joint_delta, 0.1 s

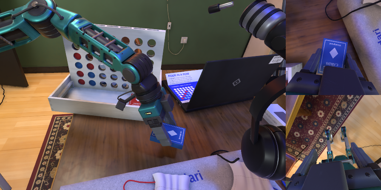R joints 117 13 -84 97 -62 98 -92, 347 14 205, 0 0 -100, 0 -100 0, 94. L joints -58 133 30 60 118 -45 19, 622 511 75, 47 15 -87, 31 -95 0, 65. Torso joints 18. Camera 750 167 454, -44 68 -58, 81 58 6

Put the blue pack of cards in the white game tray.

L507501501499500492498490
